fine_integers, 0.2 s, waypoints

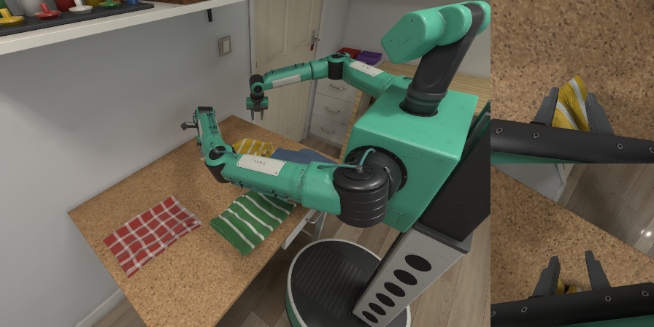R 740 -232 884, 13 -16 -98, -78 -62 0, 37. L 807 112 831, 15 12 -98, 61 -79 -1, 39. Base. Camera 24 658 1555, 51 -55 -66, -76 -65 -4
73954,-23241,88355,27374,-13181,2831,3687,80726,11184,83066,-28980,-9801,-2826,3911,0,0,0

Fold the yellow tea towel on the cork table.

74613,-19822,86995,27378,-13190,2878,3687,80713,11162,83083,-28981,-9799,-2837,3910,7,10,6
